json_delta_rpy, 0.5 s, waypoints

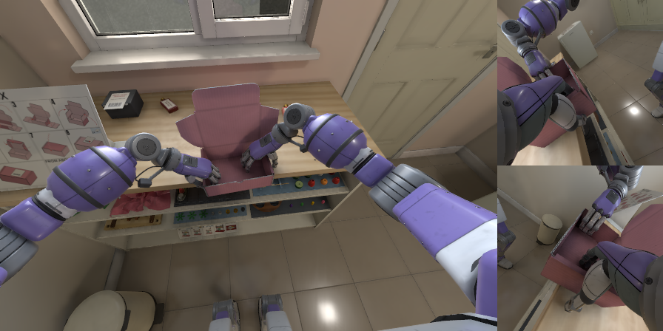R 471 -89 878, 2 -3 -100, -5 100 -3, 82, tips 15 -2 125, 21 96 125, 4 96 125, -12 96 122. L 413 100 880, 0 -8 -100, -1 100 -8, 11, tips 15 -39 122, 21 -65 124, 4 -64 123, -12 -66 121. Base. Head -6 54. Camera 111 -7 1392, 58 -6 -81, -10 -99 0

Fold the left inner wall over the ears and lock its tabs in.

{"right": {"position": {"x": -3.6, "y": -2.2, "z": -12.5}, "rotation": {"roll": -2.4, "pitch": 0.9, "yaw": 0.4}, "grip": 0.90, "thumb": {"thumb_x": 0.1, "thumb_y": 0.1, "thumb_z": 0.0}, "index": {"index_x": 0.5, "index_y": 0.2, "index_z": 0.1}, "middle": {"middle_x": 0.3, "middle_y": 6.8, "middle_z": 2.4}, "ring": {"ring_x": 0.0, "ring_y": 0.2, "ring_z": 0.0}}, "left": {"position": {"x": 1.8, "y": 1.6, "z": 1.9}, "rotation": {"roll": -3.1, "pitch": 0.0, "yaw": 0.0}, "grip": 0.00, "thumb": {"thumb_x": 3.8, "thumb_y": -27.4, "thumb_z": -11.9}, "index": {"index_x": -1.0, "index_y": 18.7, "index_z": -6.2}, "middle": {"middle_x": 0.0, "middle_y": 9.5, "middle_z": -2.4}, "ring": {"ring_x": 0.0, "ring_y": 5.3, "ring_z": -0.5}}}
